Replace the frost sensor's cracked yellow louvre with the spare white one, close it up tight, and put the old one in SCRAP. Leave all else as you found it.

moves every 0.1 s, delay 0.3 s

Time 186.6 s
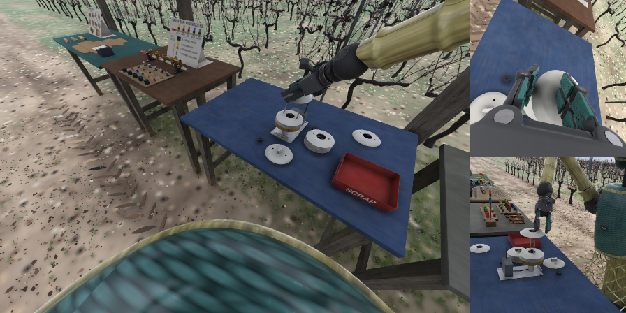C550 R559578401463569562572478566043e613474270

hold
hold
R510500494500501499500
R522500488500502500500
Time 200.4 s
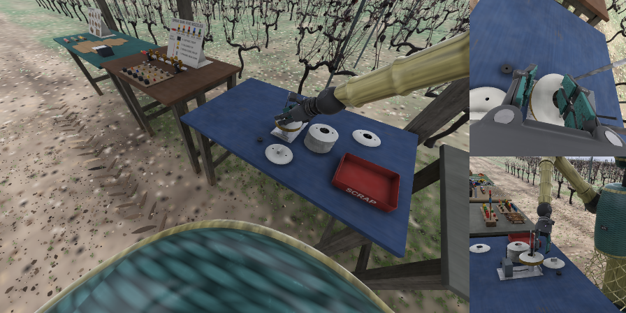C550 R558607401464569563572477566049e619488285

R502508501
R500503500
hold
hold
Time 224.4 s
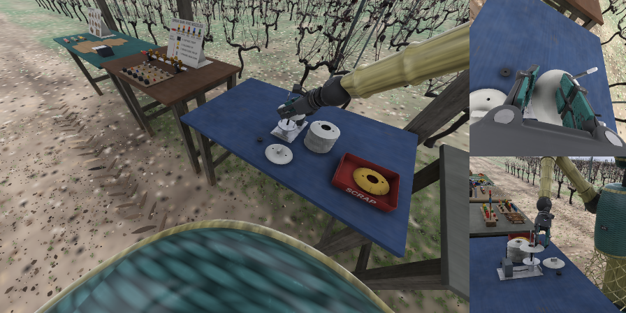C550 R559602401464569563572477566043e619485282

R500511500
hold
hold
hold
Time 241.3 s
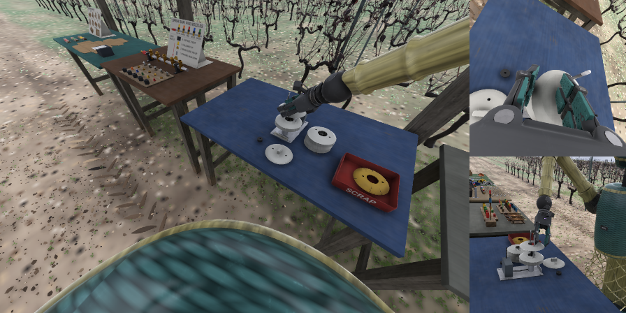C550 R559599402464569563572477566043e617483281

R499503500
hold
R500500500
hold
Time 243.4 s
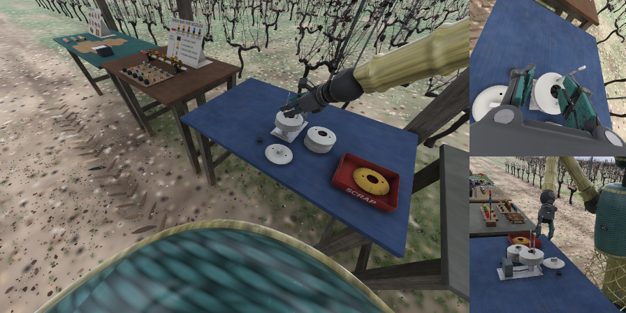C550 R561589393466568564574477563053e615475270

R544519489500504500500
R539531490500504499500
R532540491500504499500
R525544493500504500500
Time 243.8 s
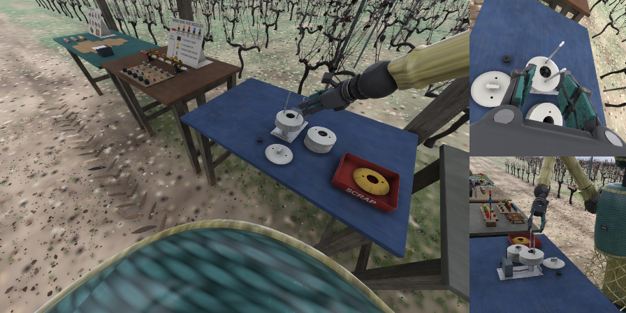C550 R579586388470569566578478559053e619472259

R519540495500504500500
R512532496
R504521498
R500512499
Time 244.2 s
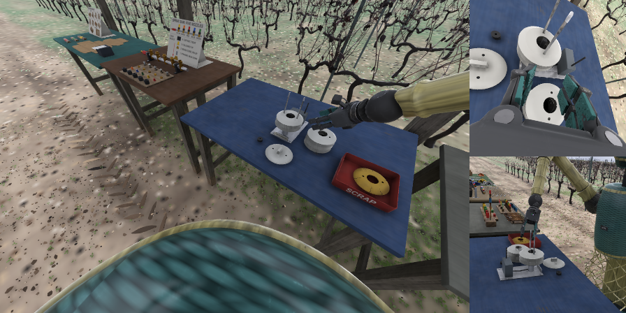C550 R592603385473569568581478554053e633483259

R500506500e499501504
Re497498502
hold
hold
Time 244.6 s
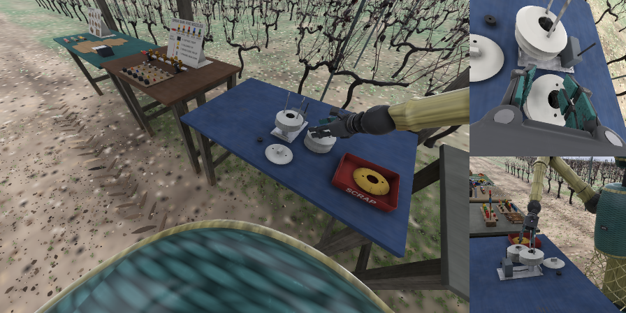C550 R594612384475569568582478553053e640490262

hold
hold
R497506498
R496511496
R498513497
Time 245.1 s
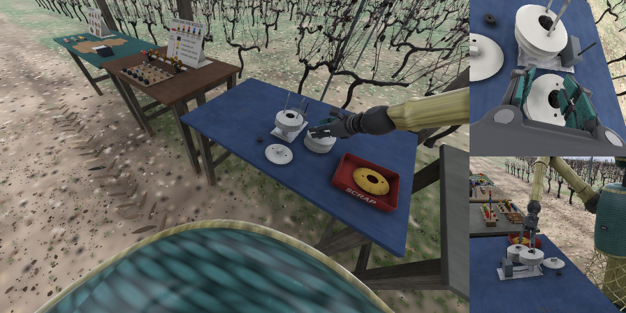C550 R594612384475569568582477553053e639490263

R500512499
R501509500
R501505501
hold
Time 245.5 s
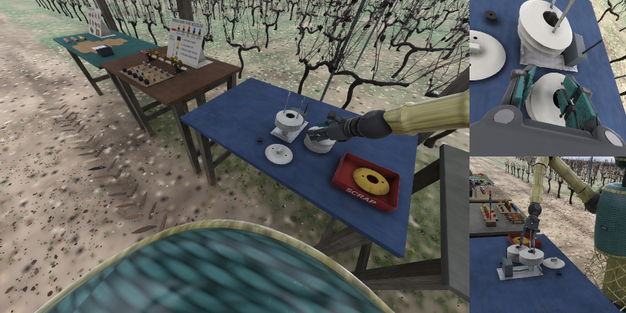C550 R593615383475569568582477553053e640492264

hold
R500500500500500500484
hold
hold
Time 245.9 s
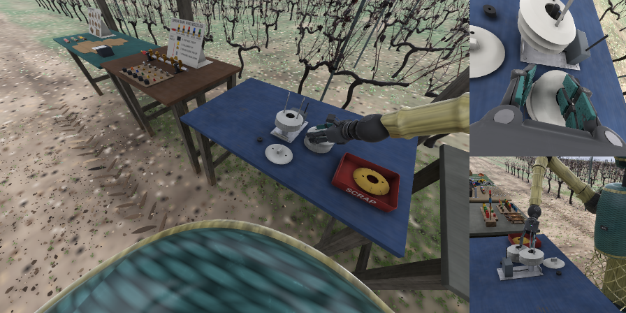C550 R594618383475569568582477553053e642495265

hold
R499498500
R499489500
R499477500500499500500
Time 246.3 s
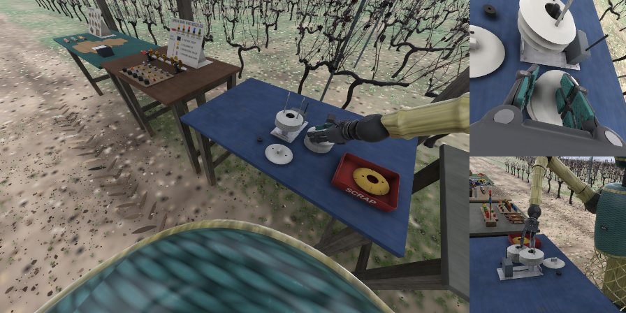C550 R594618383475569568582478553043e642495265

R499462500500498500500
R500451500500498500500
R500446500500497500500
R499445500500497499500
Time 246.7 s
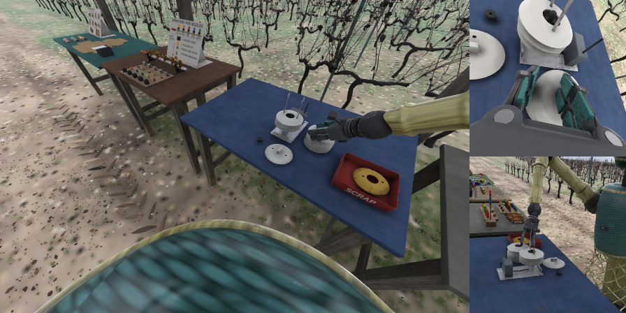C550 R593614383474569568581478554043e640491263

R499444500500497499500
R496446502500497500500
R486455507500496500500
R475467514500496500500e479487503
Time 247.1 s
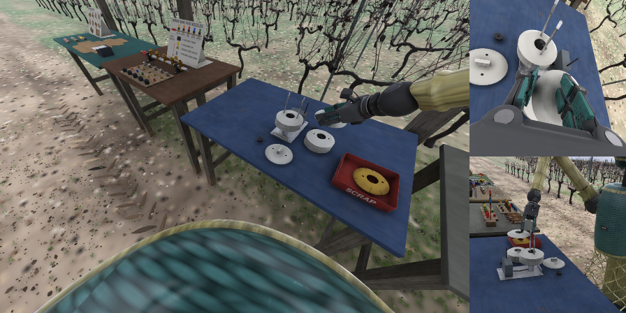C550 R594592383472569567579477557043e631478252

R462483521500497500500e479493518
R454494525500497500500
R450500526500497500500
R452500525501497501500
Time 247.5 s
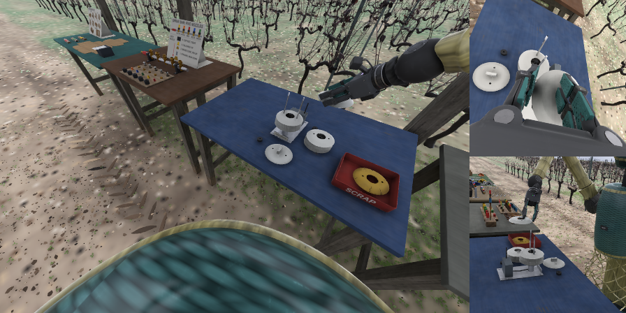C550 R588572386468569565576477561043e621469248

R460500520501497501500
R472499515
R483499509500499500500
R490500505500499500500
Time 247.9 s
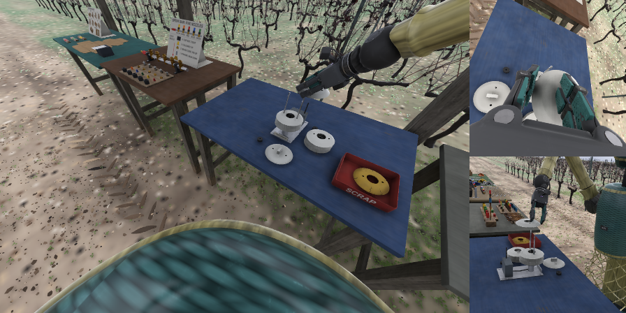C550 R568571397465569563573478564043e610468260

hold
hold
R500499500
hold
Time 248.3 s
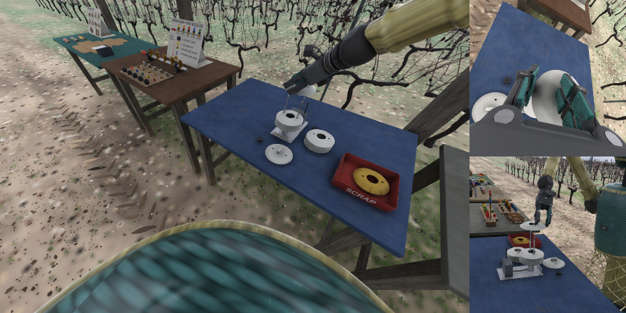C550 R559571401464569563572478566043e605468266

hold
hold
hold
hold
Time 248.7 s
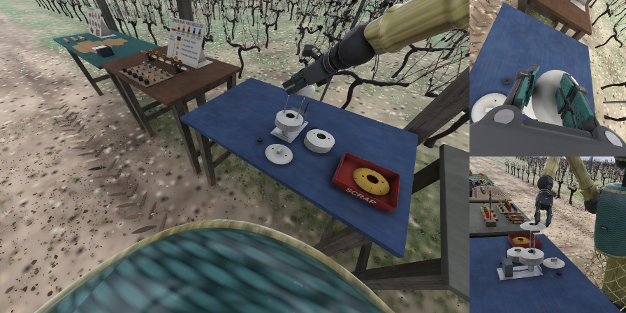C550 R559571402464569563572478566043e605468267

R500508499
R500515499
R500517500
R500514500
R500514499
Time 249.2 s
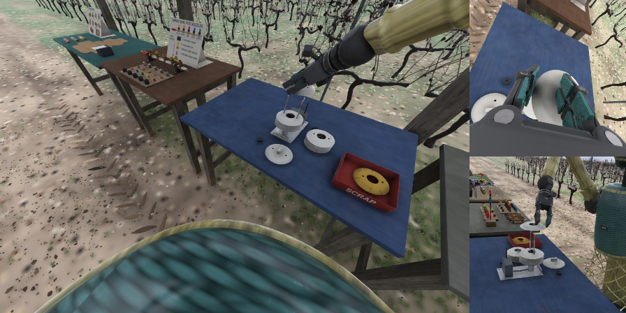C550 R559572402464569563572478566043e606469267

R500517499
R500526500
R500534500
R500538500
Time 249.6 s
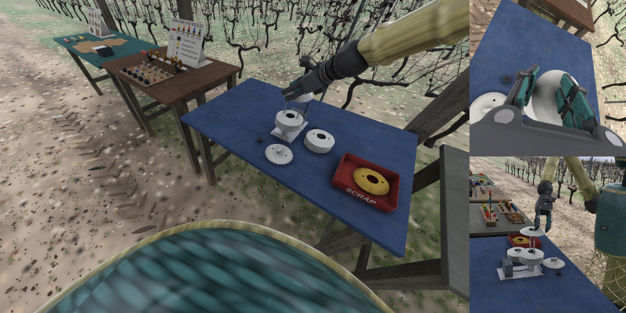C550 R559579401464569563572478566043e608472270

R500537500
R500531499
R500523499
R499514500
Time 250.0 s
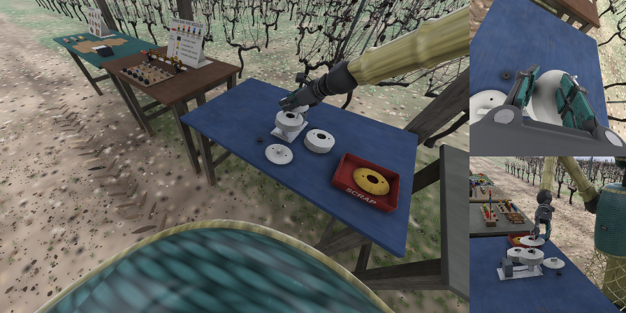C550 R559592401464569563572478566043e614479277

R499507500
R500503500
R500501499
hold
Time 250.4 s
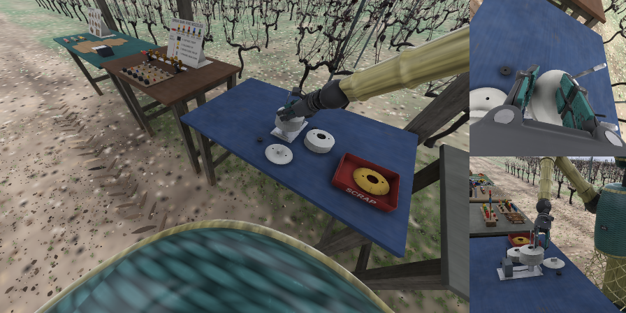C550 R559603401464569563572478566043e618485282

hold
hold
R500501500500500500510
hold
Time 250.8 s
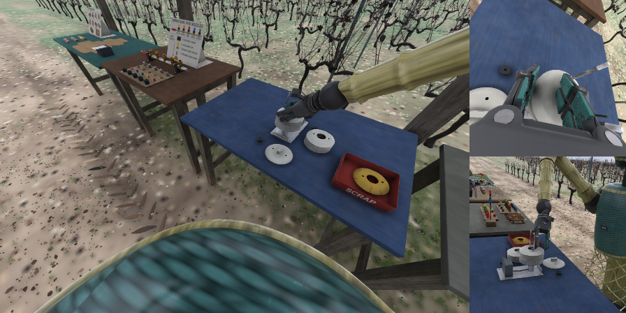C550 R559603401464569563572477566043e619486282

hold
hold
R498494499
R496485496
R491482491
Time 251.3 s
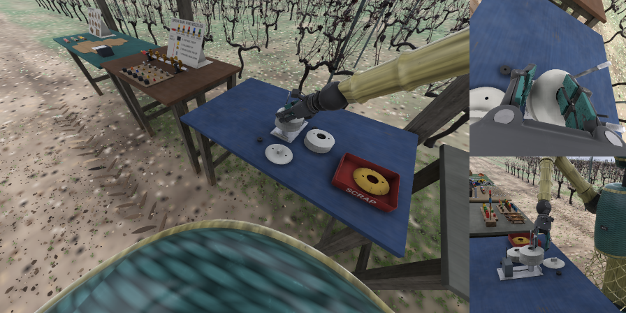C550 R559604401464569563572477566053e619486282

R486485485
R493491483
R512495484500498500500
R531498485500497500500
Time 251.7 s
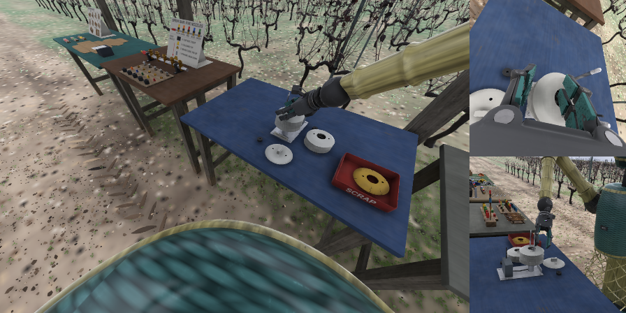C550 R557599399464569563572477566053e616482280

R545499485500496500500
R550499485500496500500
R551500484499496500500e541516468
R550503484499495500500e540519470
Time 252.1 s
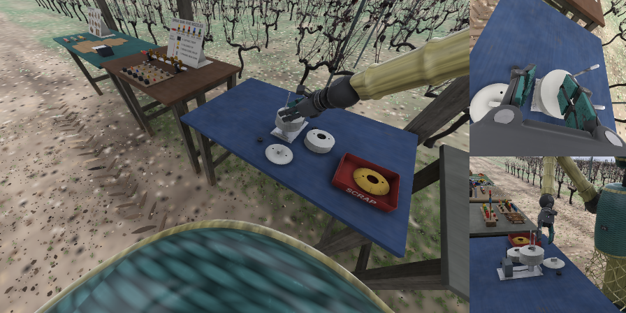C550 R562596392463569562570477568053e621480272

R550509484500495500500e537522473
R541520487500495500500
R529535491500495500500
R516539496500496500500
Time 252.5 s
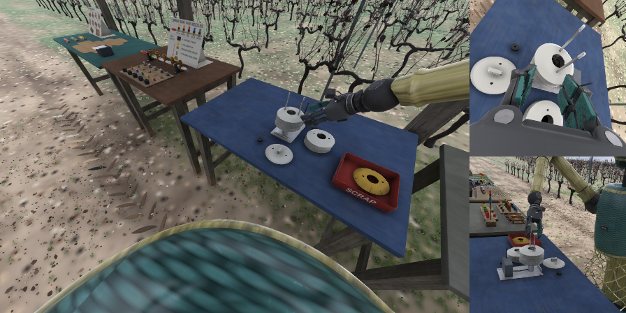C550 R583596386458569559566477572053e638487259

R506534498499498500500
R500522499
R498513500500499499500
R499507500
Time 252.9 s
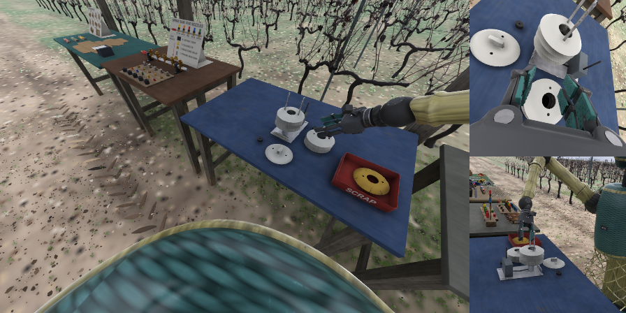C550 R597609381454568556560478576053e651500255

hold
hold
hold
hold
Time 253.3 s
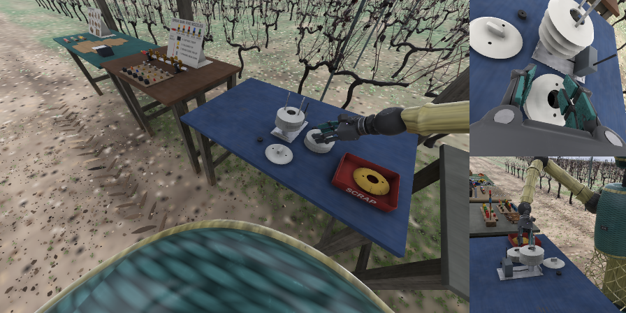C550 R597616381454569555559477578053e654504258

hold
R498506497
R496511495500501500500
R497513497
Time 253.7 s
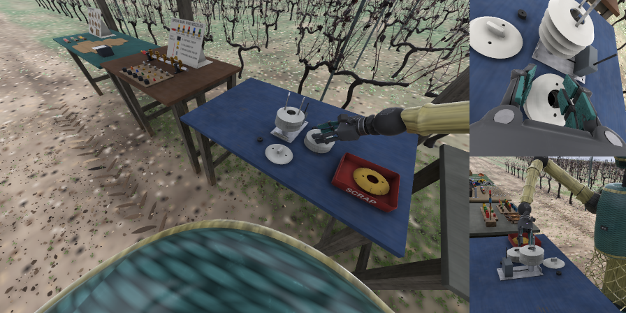C550 R597616381454569556559477577053e654504258

R499512499
R501509501
R501505501
hold
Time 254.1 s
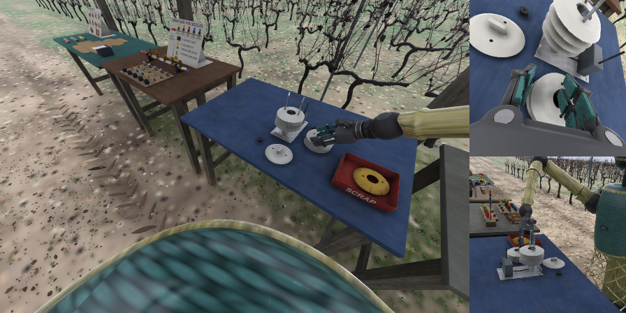C550 R596620380454569556560478577053e655506259

hold
R499500500500500500484
hold
hold
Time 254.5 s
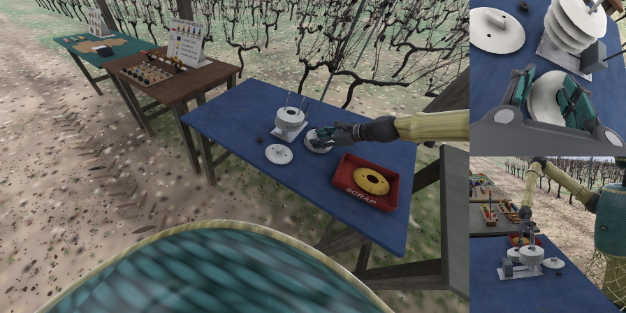C550 R596623380454569556560477577053e656508260

hold
R500498500
R500488500
R500476500
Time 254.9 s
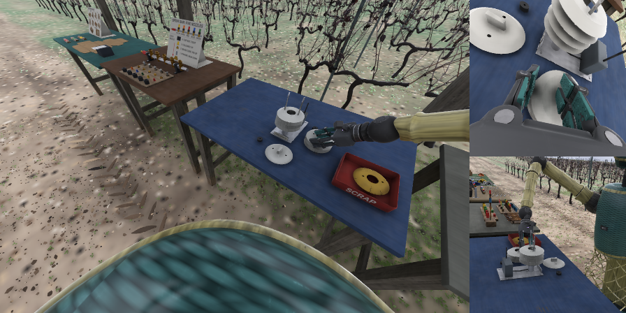C550 R596623380454569556560477577043e656508260

R499461500500501500500
R499451500500502500500e483467481
R499444500500503500500e479464479
R499443500500503500500e476463479
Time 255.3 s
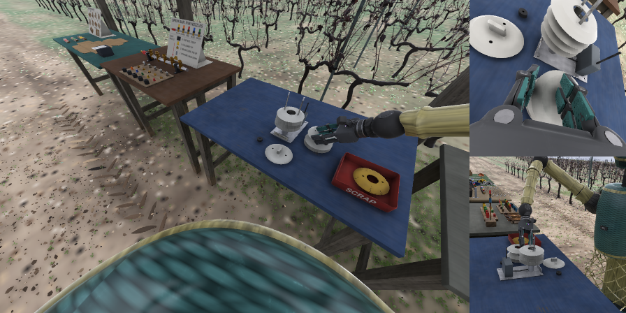C550 R596616380454569556560478577043e654505258

R496444503500503500500e473464482
R490446506500503499500e470466487
R480451512500504499500
R469459518500504500500
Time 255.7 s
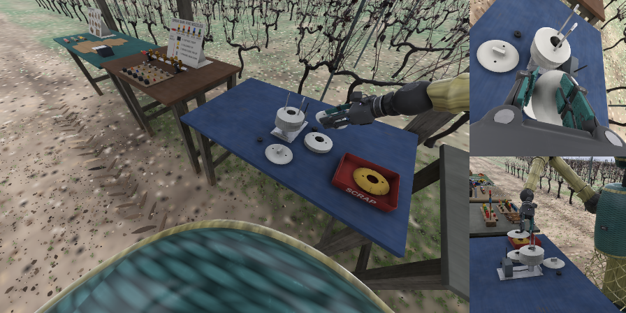C550 R596592380456569558563478574043e646490249

R459474523500504500500
R453486527501504500500
R451495528501503500500
R452498527500503501500
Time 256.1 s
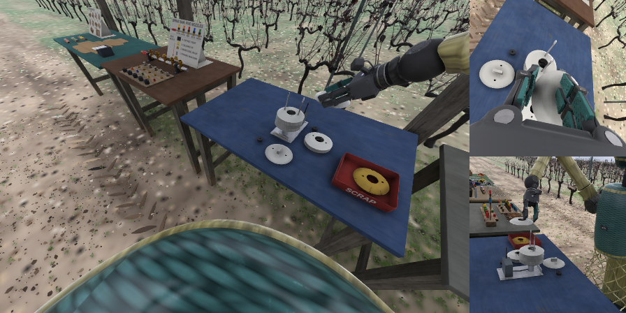C550 R586573386460569560567478571043e631476248

R461500522
R470500516501502500500
R482500510
R490499505
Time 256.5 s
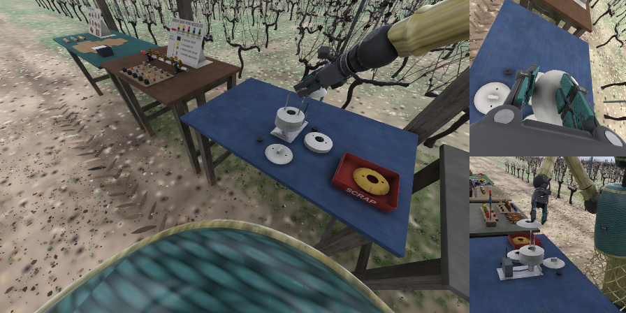C550 R566570397463569562571478567043e613469260

R496500502
hold
hold
R500499500
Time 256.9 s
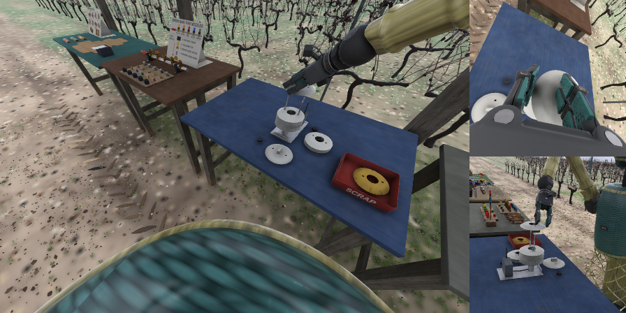C550 R559571401464569563572477566043e605468266

hold
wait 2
R500508500
R500516500
R500519500
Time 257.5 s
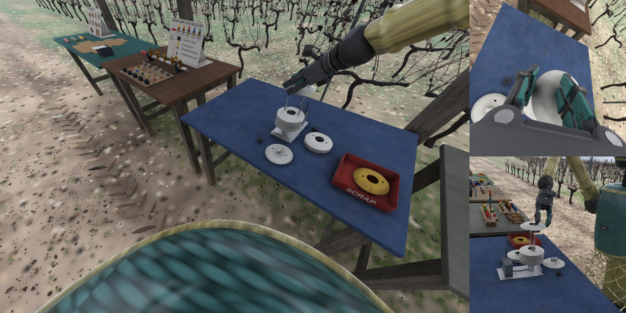C550 R559571402464569563572478566043e605468266

R500516500
R500517500
R500521500
R500531500
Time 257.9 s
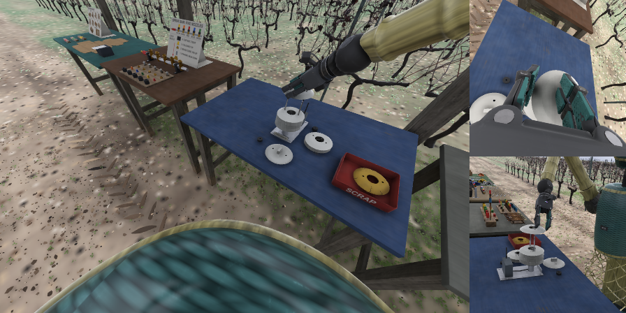C550 R559576402464569563572477566043e607471269

R500538499
R500535500
R500527500
R500517499
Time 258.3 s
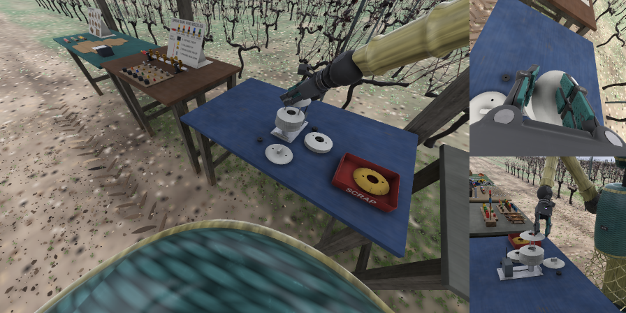C550 R559586402464569563572477566043e611475274

R500510499
hold
hold
hold
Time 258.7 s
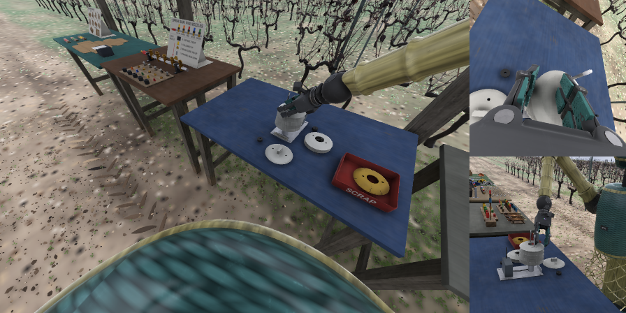C550 R559598401464569563572477566043e617483280

hold
hold
R499500500500500500510
hold
R500500500
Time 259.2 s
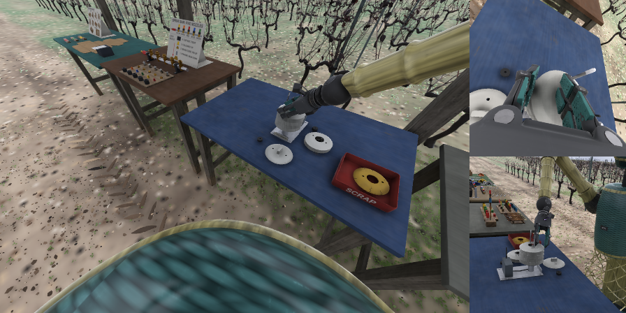C550 R559599401464569563572477566043e617483280

R500500500
R498495499
R495486496
R490482491
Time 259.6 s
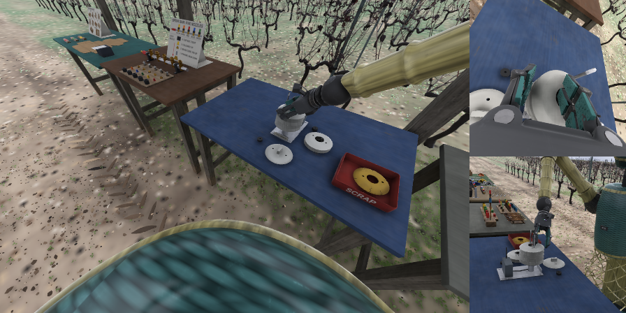C550 R559599401464569563572477566053e617483280

R484484485
R489487484
R504486488499501500500
R521482491499502500500
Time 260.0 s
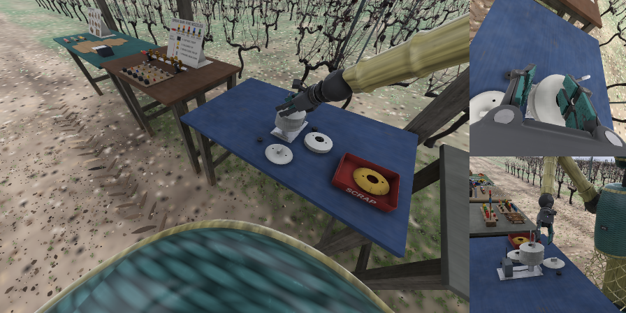C550 R556593399464568563572477566053e615480278

R534478490500503500500
R543483488500504500500
R548495487500504500500e523501474
R547511488500504500500e529510482
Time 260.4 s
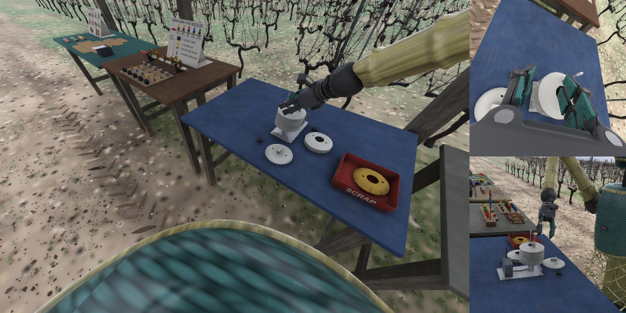C550 R560587393465569563573478565053e613474270

R543526489500505500500e530516491
R535537491500505500500
R526545493499504499500
R521548495500504499500
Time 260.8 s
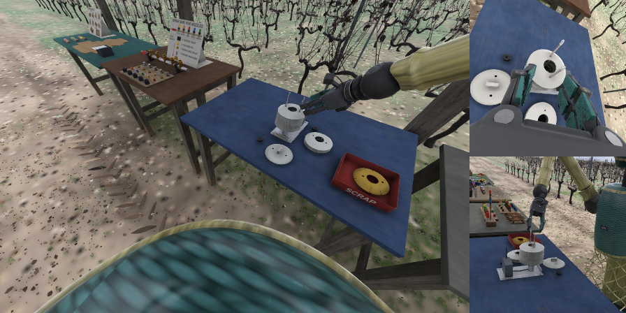C550 R580587388469568566577478560053e622474259

R519549495500504500500
R516544495500503500500
R509534497500502500500
R503522498
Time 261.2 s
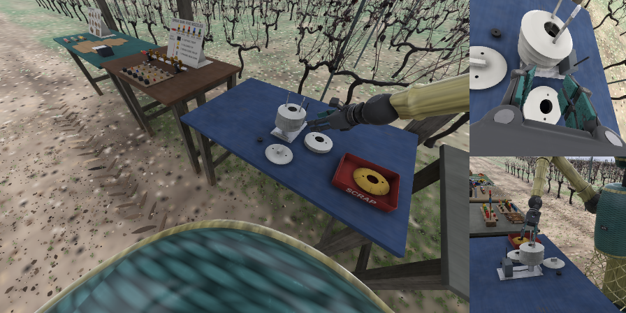C550 R591606385473569568580477555053e635485261

R500513499
R500506500
hold
R499500500
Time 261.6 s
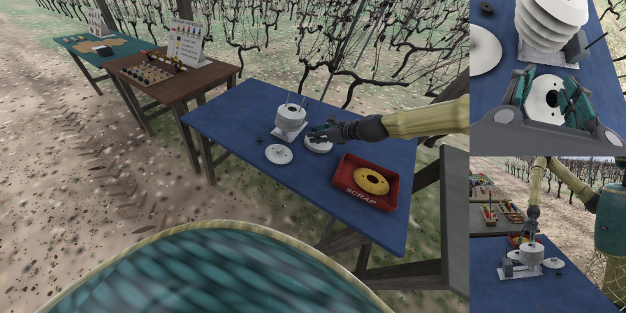C550 R595620384475569568582478553053e643496265

hold
hold
hold
R496505498
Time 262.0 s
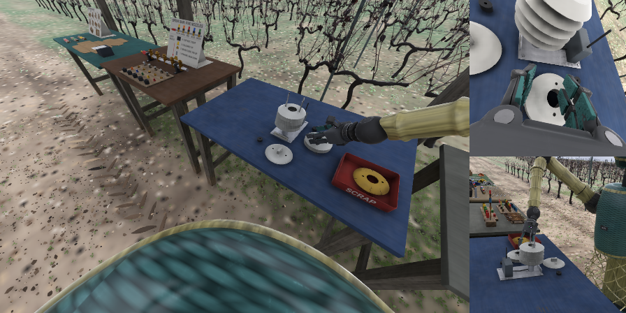C550 R595621384475569568582478553053e644498266

R493511496
R495514497e500506508
R498512499e500506507
R500508500e502506504
R501505500e503505502
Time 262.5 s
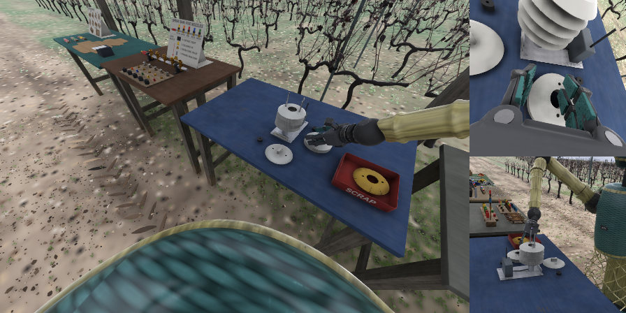C550 R593623383475569568582478553053e645499267

Re502502501
hold
hold
R499500500500501500484
